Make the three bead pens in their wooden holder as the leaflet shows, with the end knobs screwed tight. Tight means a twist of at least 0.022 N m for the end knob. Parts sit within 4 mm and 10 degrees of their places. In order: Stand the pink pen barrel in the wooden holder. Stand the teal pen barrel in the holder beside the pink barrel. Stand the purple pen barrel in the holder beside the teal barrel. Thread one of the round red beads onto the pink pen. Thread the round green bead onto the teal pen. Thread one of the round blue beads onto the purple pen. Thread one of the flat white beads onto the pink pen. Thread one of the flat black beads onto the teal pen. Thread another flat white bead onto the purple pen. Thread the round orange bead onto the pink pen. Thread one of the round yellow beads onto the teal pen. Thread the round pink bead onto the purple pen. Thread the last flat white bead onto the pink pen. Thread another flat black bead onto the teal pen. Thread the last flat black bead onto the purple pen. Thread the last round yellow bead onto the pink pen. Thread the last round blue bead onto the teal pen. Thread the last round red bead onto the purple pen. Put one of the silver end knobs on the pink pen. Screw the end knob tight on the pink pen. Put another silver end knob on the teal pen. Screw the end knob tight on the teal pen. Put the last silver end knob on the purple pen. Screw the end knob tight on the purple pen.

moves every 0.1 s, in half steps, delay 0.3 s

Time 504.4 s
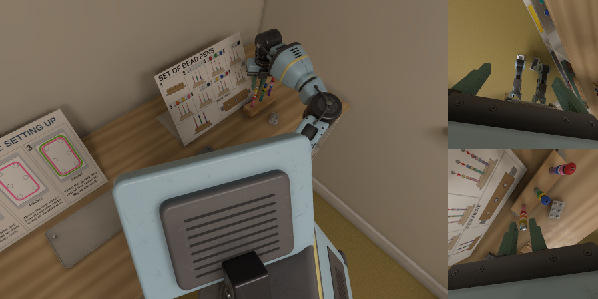C556 R549704458500600500600500509021e589661392 L468678234500600500505500600110e468641159

R502500501500500500500
hold
R500500500500508500500
R500500500500544500500
R500500500500582500500e501498498
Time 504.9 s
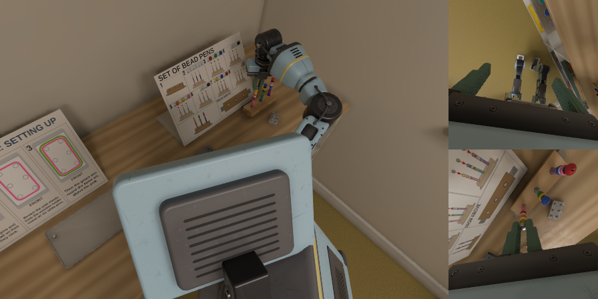C556 R549704458500600500600500509012e589661392 L468678233500600500505500600110e468641159

R500500500500598500500
R500500500500602500500
R501500498500604500500e500492500
R500500500500602500500
R500500500500602500500
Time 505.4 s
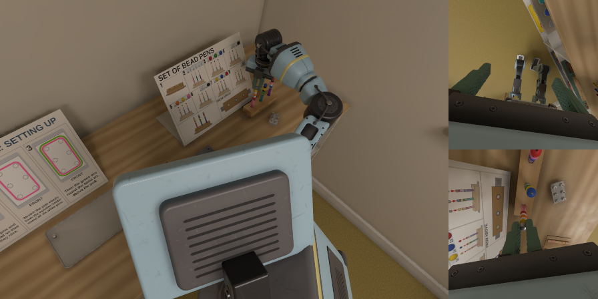C556 R549704458500600500581500442011e589659392 L468678234500600500505500600110e468641159

R500500500497604501500e498492499
R500500500499604502500
R498500499500602500500
R498500499500602500500e498488499
R500500500500604500500
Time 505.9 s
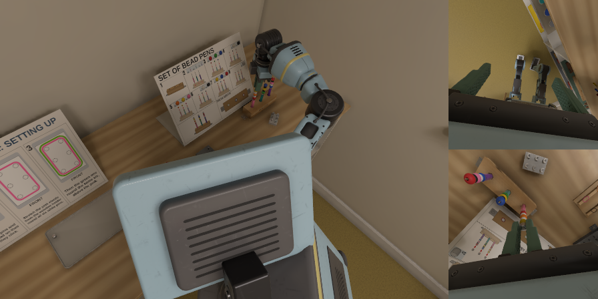C556 R549704458500600500507500400012e588657391 L468678233500600500505500600110e468641159

R500500500500604500500
R500500500498602499500e496490499
R500498500497602501500
R500498500499602502500
R500500500500604500500e497486497
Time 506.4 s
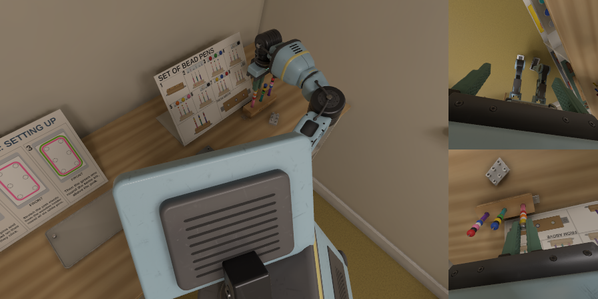C556 R549704458500600500421500439011e588653391 L468678233500600500505500600110e468641159

R500500500500604500500
R499500502500602500500
R500500500500602500500
R500498500500602500500e492482497
R500498500500604500500
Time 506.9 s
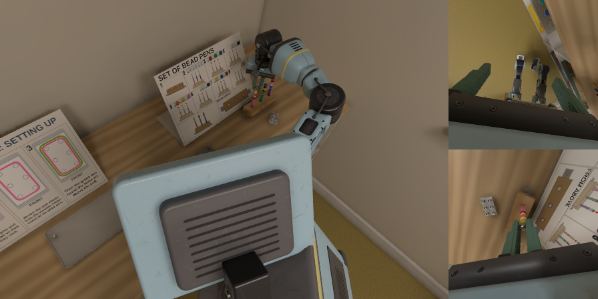C556 R549704458500600500405500531011e587649390 L468678233500600500505500600110e468641159

R500498500499604502500
R500500500497602501500e490482499
R500500500498602499500
R498500499500602500500
R498500499500602500500e489478496
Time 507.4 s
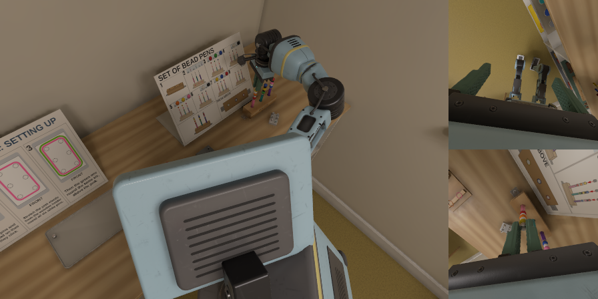C556 R549704458500600500472500596012e584643389 L468678234500600500505500600110e468641159

R500498500499596502500
R501498503499560502500
R500498500500522500500
hold
R500500500
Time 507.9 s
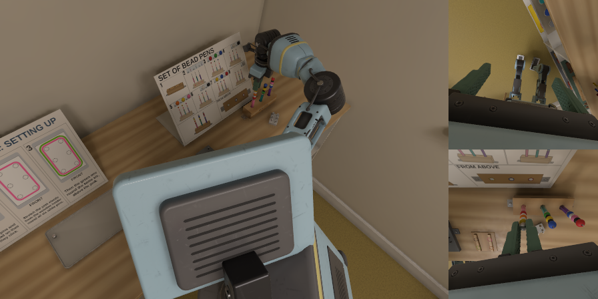C556 R549704458500600500561500579011e581637388 L468678234500600500505500600110e468641159

R500500500500498500510
R500500500
hold
hold
R500500500500494500500
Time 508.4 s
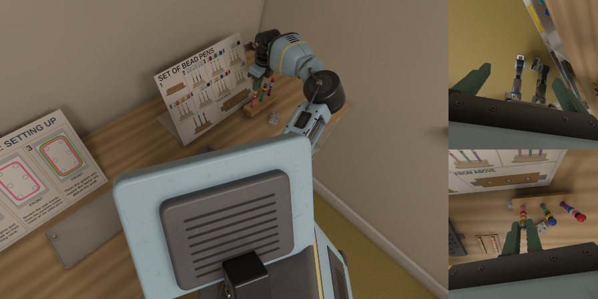C556 R549704458500600500562500579019e580636388 L468678233500600500505500600110e468641159

R500500500500458500500
R500500500500418500500e516524503
R500502500500400500500
R502502501500398500500
R500500500500398500500e514526503
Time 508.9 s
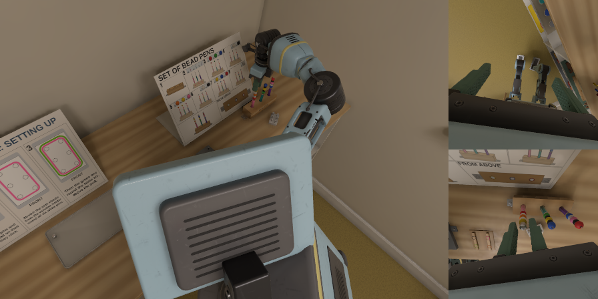C556 R549704458500600500543500590021e581637388 L468678233500600500505500600110e468641159

R498500499502396501500
R500502500503396499500
R502500501501398498500e508522503
R500500500500398500500
R500500500500398500500
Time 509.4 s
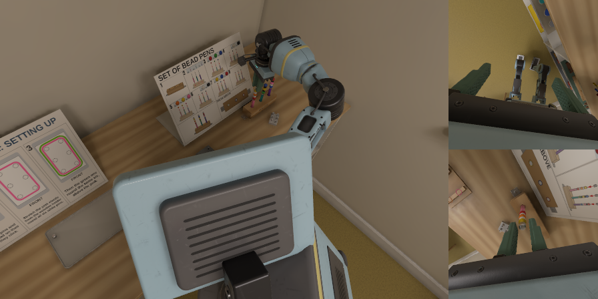C556 R549704458499600500449500586021e585644389 L468678234500600500505500600110e468641159

R500500500500396500500e508520503
R500500500500396500500
R500502500502398501500
R500502500502398501500e506518502
R501500498500398500500
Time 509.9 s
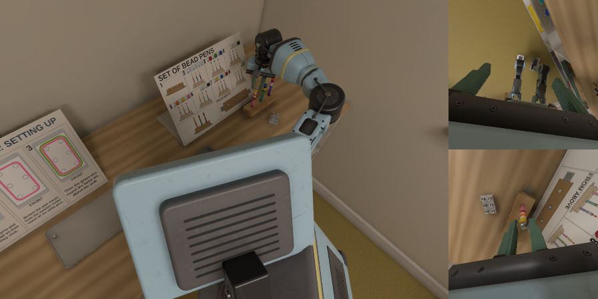C556 R549704458500600500400500506021e587650390 L468678233500600500505500600110e468641159

R500500500501396498500
R500500500500396500500e504518501
R500500500500398500500
R500500500502398501500
R500500500502396501500e504514501
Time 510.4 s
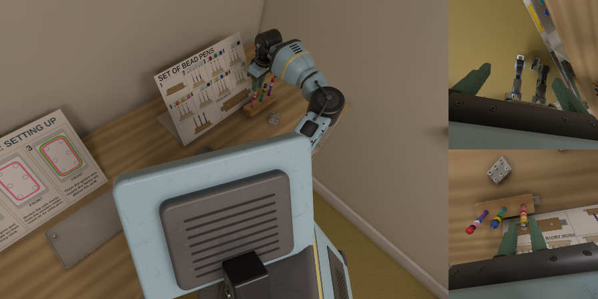C556 R549704458500600500439500421021e588654391 L468678233500600500505500600110e468641159

R500500500500398500500
R500500500500398500500
R500500500500396500500e502512501
R500500500500396500500
R500500500500398500500
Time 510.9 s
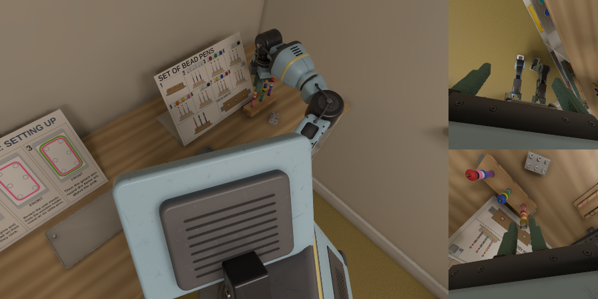C556 R549704458500600500531500405021e588658392 L468678233500600500505500600110e468641159

R500500500502398501500e501512503
R500500500502398501500
R500502500500404500500
R500502500501440498500
R500500500500478500500
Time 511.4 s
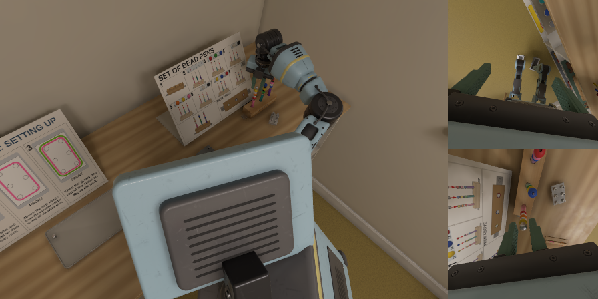C556 R549704458499600500598501482021e589661392 L468678234500600500505500600110e468641159

hold
R500500500500500500487
hold
hold
hold
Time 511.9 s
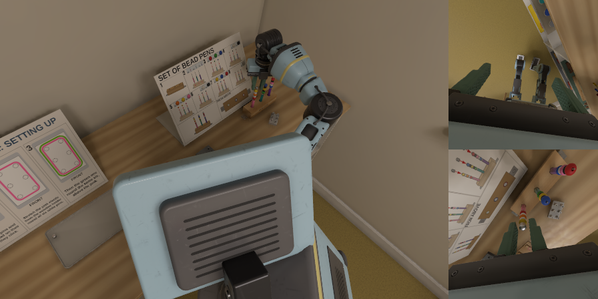C556 R549704458500600500600500509021e589661392 L468678233500600500505500600110e468641159

R500500500500508500500
R500500500500544500500e499504502
R500500500500582500500
R500500500500600500500
R500500500500604500500e501494498
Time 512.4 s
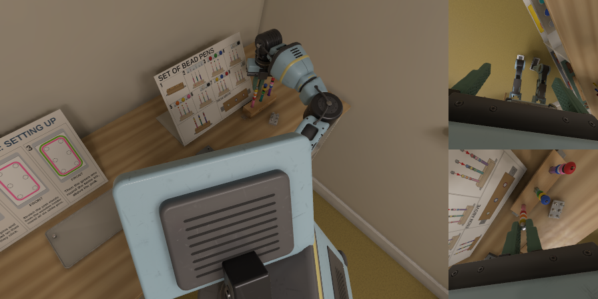C556 R549704458500600500600500502012e589661392 L468678233500600500505500600110e468641159

R500500500498602499500
R500500500498602499500
R500500500500604500500e501492498
R500500500500604500500
R500500500499602502500
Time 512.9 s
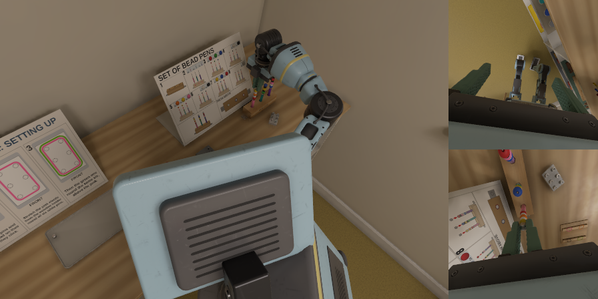C556 R549704458500600500561500421012e588659392 L468678234500600500505500600110e468641159

R500498500500602500500e499490496
R500498500500602500500
R500500500500604500500
R500500500500604500500e499488497
R500500500500602500500
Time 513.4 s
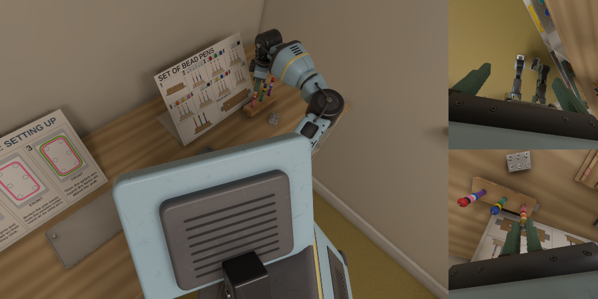C556 R549704458500600500460500409012e588656391 L468679233500600500505500600110e468641159

R500498500500602500500
R500498500500604500500e496486499
R500500500500604500500
R500500500499602502500
R500500500499602502500e494482500
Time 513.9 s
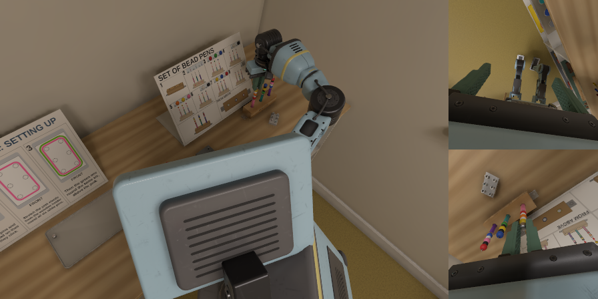C556 R549704458500600500404500473012e587652390 L468678234500600500505500600110e468641159

R500500500498602499500
R500500500498604499500e492484497
R500498500500604500500
R500498500500602500500
R500500500500602500500e492480497
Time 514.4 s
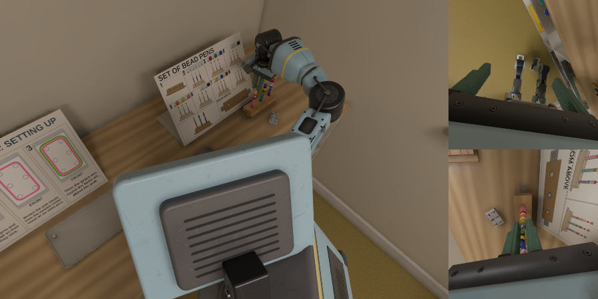C556 R549704458500600500424500565012e586647390 L468678234500600500505500600110e468641159

R500500500499602502500
R499500502499602502500
R497500501500604500500e486478497
R498498499500596500500
R500498500500560500500
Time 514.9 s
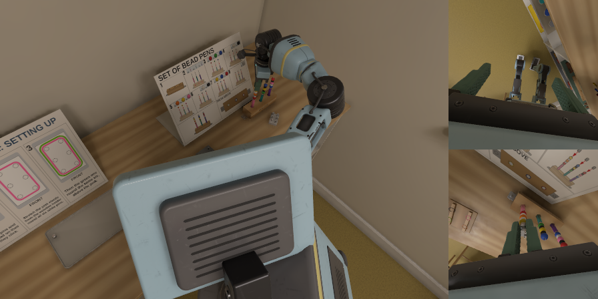C556 R549704458500600500511500599012e584642389 L468678234500600500505500600110e468641159

hold
hold
R500500500
R500500500500500500510
hold
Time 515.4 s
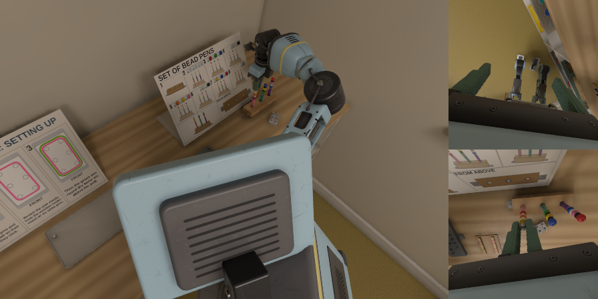C556 R549704458500600500562500578012e581637388 L468678233500600500505500600110e468641159

hold
hold
R500500500500492500500
R500500500500456500500
R500500500500418500500e514524503
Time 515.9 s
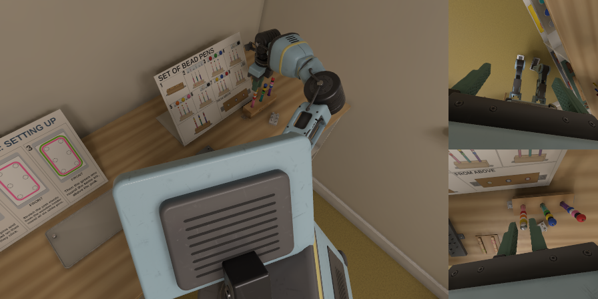C556 R549704458500600500562500578022e581637388 L468678234500600500505500600110e468641159

R500502500500402500500
R500502500500398500500
R500500500500396500500e513526505
R500500500500396500500
R500500500502398501500
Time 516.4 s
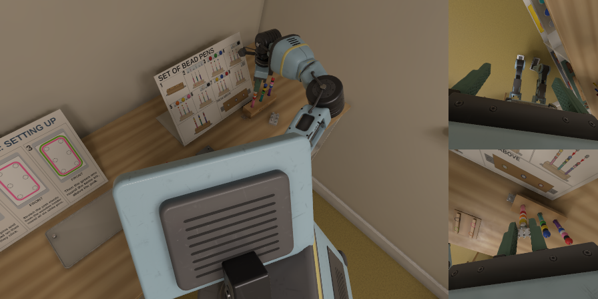C556 R549704458500600500506500600022e583641389 L468678234500600500505500600110e468641159

R501500498503398499500e510520501
R501500498503398499500
R500502500500398500500
R502500501500398500500e504520506
R500500500500396500500
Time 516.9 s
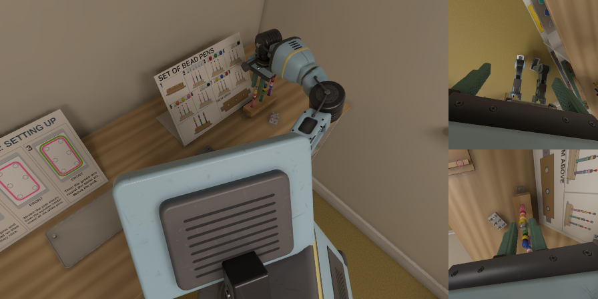C556 R549704458500600500415500553022e587648390 L468678233500600500505500600110e468641159

R500500500500396500500
R500502500501398498500e506520502
R500502500502398501500
R500500500500396500500
R500500500500396500500
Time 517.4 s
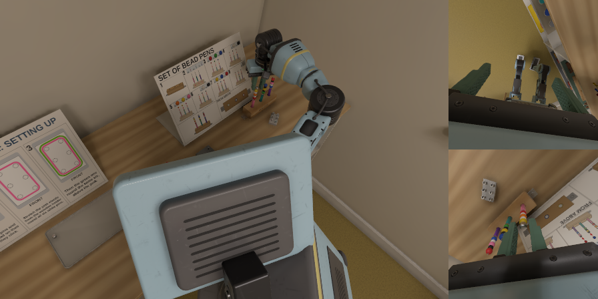C556 R549704458500600500409500459022e588653391 L468678233500600500505500600110e468641159

R498500499500398500500e504518501
R500500500502398501500
R500500500502398501500
R500500500500398500500
R500500500500396500500e498512506
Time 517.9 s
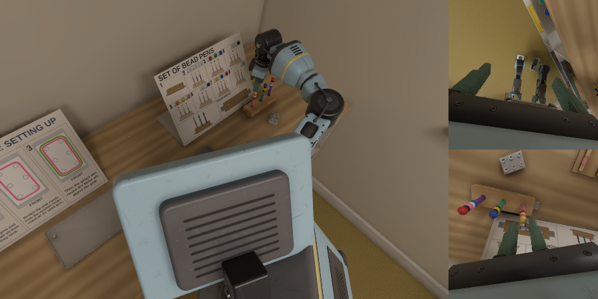C556 R549704458500600500483500401022e588657391 L468678234500600500505500600110e468641159

R500500500500396500500
R500500500500398500500e502514501
R500500500502398501500
R500500500502396501500
R500500500501396498500e499508502
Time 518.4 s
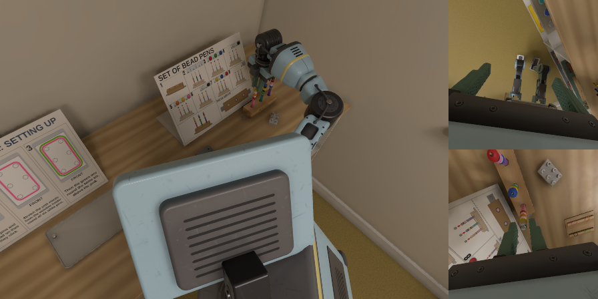C556 R549704458500600500565500424022e589659392 L468678234500600500505500600110e468641159

R500500500501404498500
R500502500500440500500
hold
hold
R500500500500500500487
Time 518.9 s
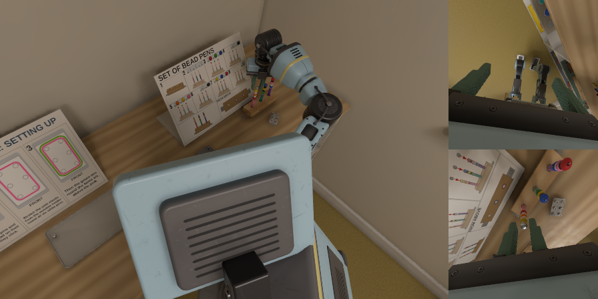C556 R549704458500600500600500508022e589661392 L468678234500600500505500600110e468641159

hold
hold
hold
R500500500500508500500
R500500500500544500500
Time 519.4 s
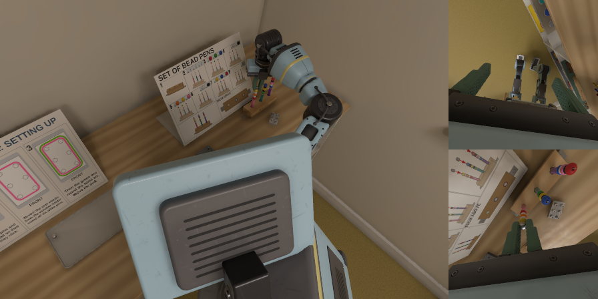C556 R549704458500600500600500509012e589661392 L468678234500600500505500600110e468641159

R500500500500582500500e500498500
R500498500500600500500
R499498502500602500500
R500500500498602499500e498494499
R500500500498604499500
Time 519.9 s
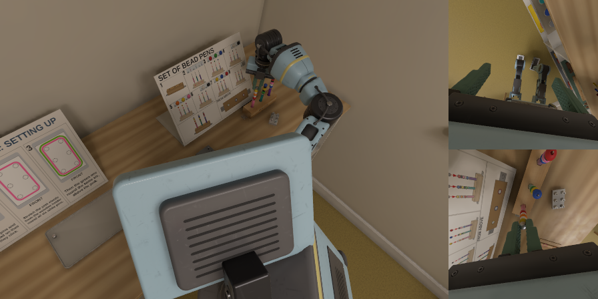C556 R549704458500600500591500458012e589660392 L468678234500600500505500600110e468641159

R500500500500604500500
R500500500500602500500e501492496
R500500500500602500500
R500500500500604500500
R500500500500604500500e499488497
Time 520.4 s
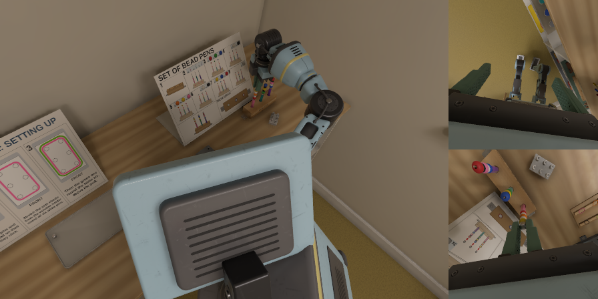C556 R549704458500600500517500401012e588658392 L468678233500600500505500600110e468641159

R500498500500602500500
R500498500500602500500e499490497
R500500500499604502500
R500500500499604502500
R500500500500602500500e497484497
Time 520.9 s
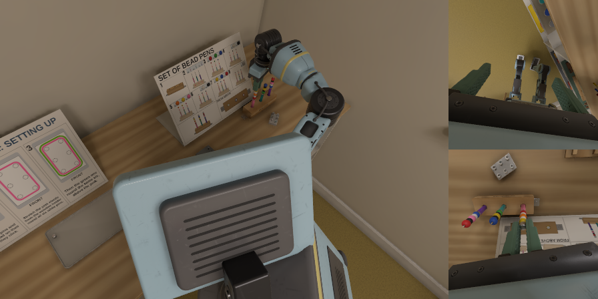C556 R549704458500600500428500431012e588654391 L468678234500600500505500600110e468641159

R500500500500602500500
R500498500498602499500e496488499
R500498500498602499500
R500500500500604500500
R500500500500604500500e496484494
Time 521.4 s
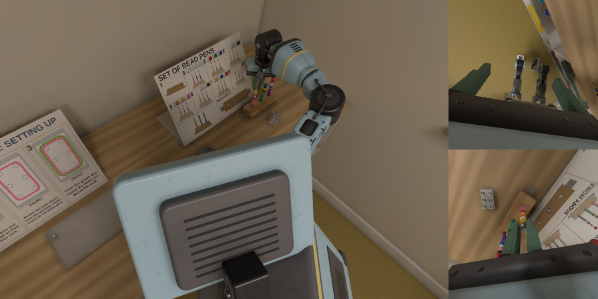C556 R549704458500600500401500512012e587651390 L468678233500600500505500600110e468641159

R500500500500602500500
R500500500499602502500
R500498500499604502500
R500498500500604500500e490480499
R499500502500602500500
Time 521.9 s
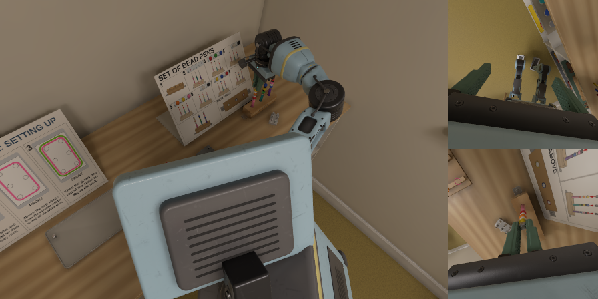C556 R549704458500600500454500589012e586646389 L468678233500600500505500600110e468641159

R498500499499602502500
R500500500499596502500e488480498
R500498500500560500500
hold
hold
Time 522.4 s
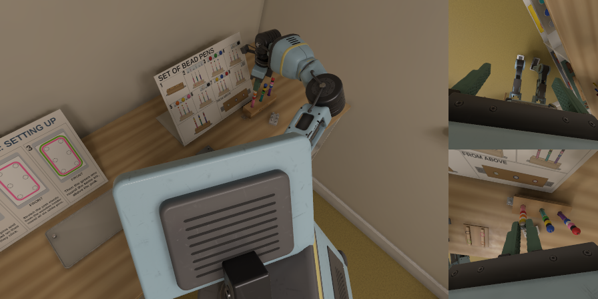C556 R549704458500600500547500588012e582639388 L468678234500600500505500600110e468641159

R500500500
R500500500500500500510
hold
hold
hold
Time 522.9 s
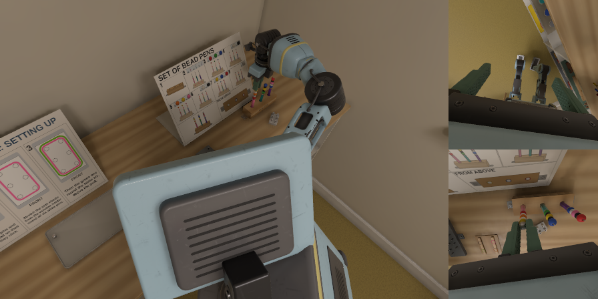C556 R549704458500600500562500579012e582638388 L468678234500600500505500600110e468641159

R500500500500492500500
R500500500500456500500
R500500500500418500500
R500502500500402500500e516528503
R500502500500398500500
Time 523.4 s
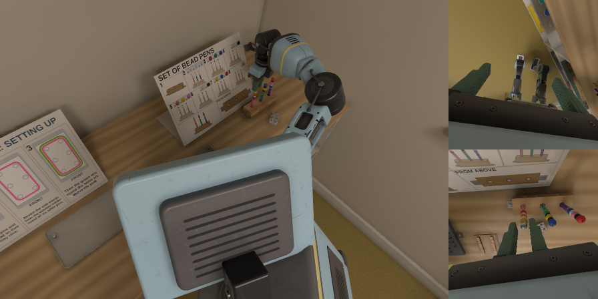C556 R549704458500600500557500582022e582638388 L468678233500600500505500600110e468641159

R500500500501396498500
R500500500501398498500e509522503
R500500500500398500500
R500500500500398500500
R500500500502396501500e509522503
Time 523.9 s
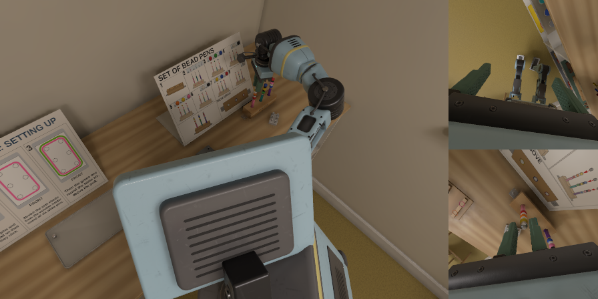C556 R549704458500600500467500594022e585644389 L468678234500600500505500600110e468641159

R500500500502396501500
R500500500500398500500
R500502500501398498500e503518503
R500502500502398501500
R500500500500396500500
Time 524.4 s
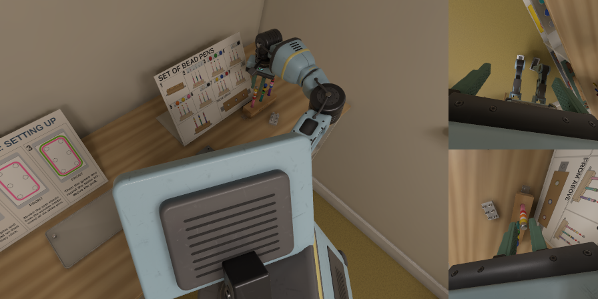C556 R549704458500600500403500526022e587650390 L468678234500600500505500600110e468641159

R502500501500396500500e503516503
R500500500500398500500
R500500500502398501500
R500500500502398501500e504516501
R501500498500398500500
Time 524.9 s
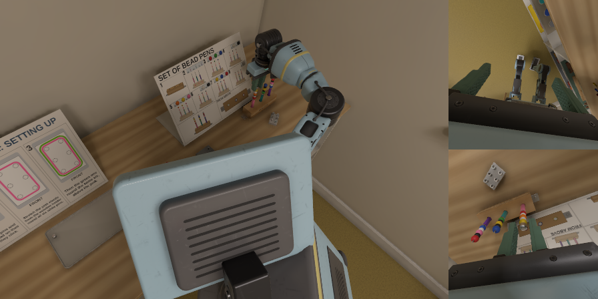C556 R549704458500600500425499434022e588654391 L468678233500600500505500600110e468641159

R500500500501396498500
R500500500500396500500e501512503
R500500500500398500500
R500502500502398501500
R498502499502396501500e501512503
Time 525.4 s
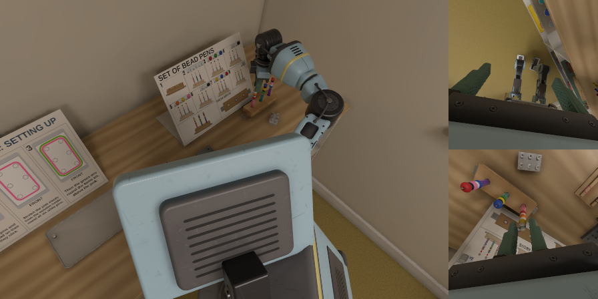C556 R549704458500600500512500401022e588657391 L468678234500600500505500600110e468641159

R500500500500396500500
R500500500500398500500e499512504
R500500500500398500500
R500500500500404500500
R500500500501440498500
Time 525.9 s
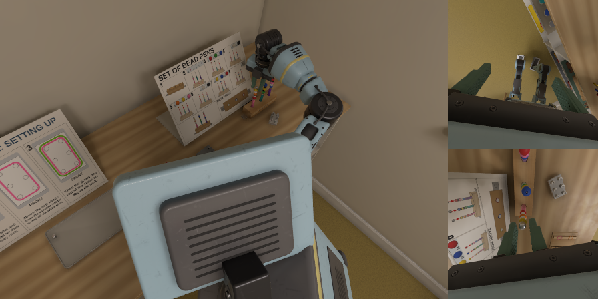C556 R549704458500600500589500454022e589660392 L468678233500600500505500600110e468641159

hold
R500500500500496500500
R502500501500500500487
hold
R500500500
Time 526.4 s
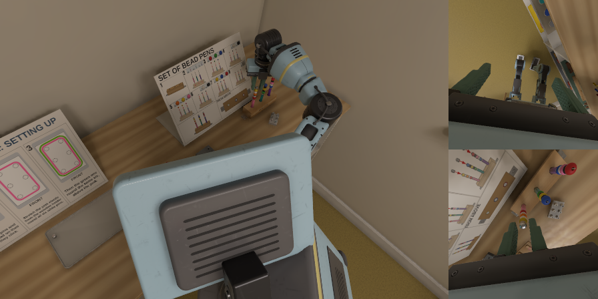C556 R549704458500600500600500509022e589661392 L468678233500600500505500600110e468641159

hold
R500500500500506500500
R500500500500544500497e503506499
R500500500500582500500
R500500500500598500500
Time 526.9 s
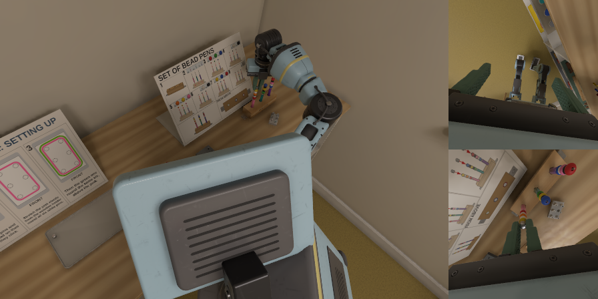C556 R549704458500600500600500508012e589661392 L468678234500600500505500600110e468641159

R500500500500602500500e501492496
R500500500499604502500
R500500500499604502500e501494498
R500500500500604500500
R500500500500602500500
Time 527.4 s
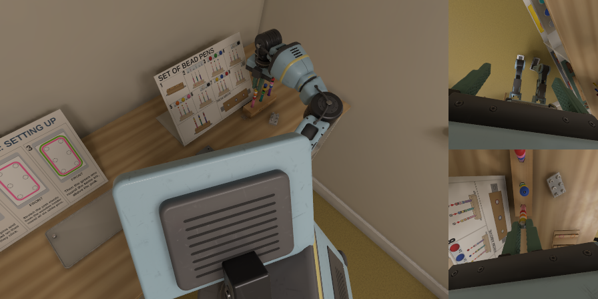C556 R549704458500600500575500434012e589660392 L468679233500600500505500600110e468641159

R500500500498602499500e498492499
R500498500498602499500
R500500500500604500500
R500500500500604500500e499490496
R500498500500602500500
